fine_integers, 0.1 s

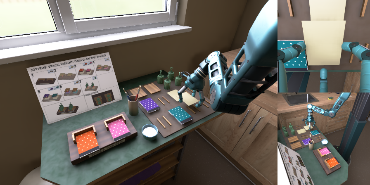R 447 -90 63, 0 -1 -100, -17 -99 1, 84, tips 0 -52 153, 46 26 153, -40 23 152. Base. Camera -103 266 551, 80 -10 -59, -14 -99 -2
44686,-8957,6335,31196,-2634,-26,8426,0,-5238,15282,4555,2630,15258,-4011,2315,15243,0,0,0

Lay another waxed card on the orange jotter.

44239,-3533,6193,31249,-2642,2,6939,0,-4923,15273,4151,2407,15244,-4111,2416,15243,3,-1,-5
